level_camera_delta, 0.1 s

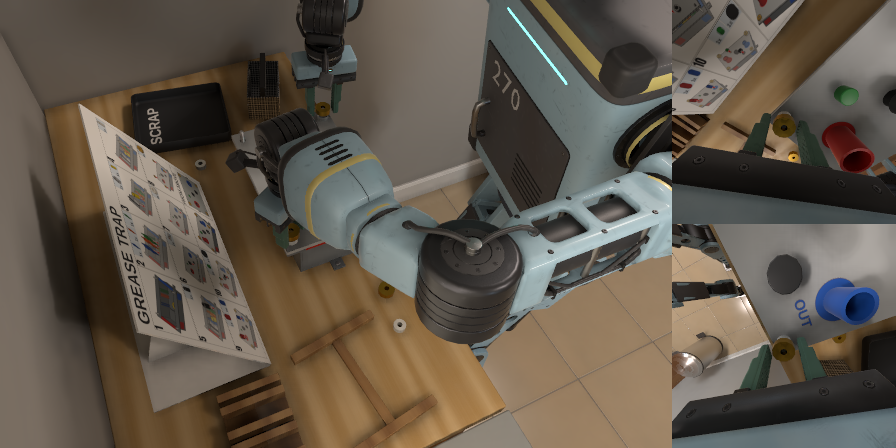R 7 718 799, 0 100 0, -96 0 -26, 37. L -41 719 501, 0 100 0, 56 0 83, 37. Base. Camera 1705, 4 81 58, 100 -5 0

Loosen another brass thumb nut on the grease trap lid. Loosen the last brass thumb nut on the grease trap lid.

R500500500500494500500 L500500500500494500500 B500500500
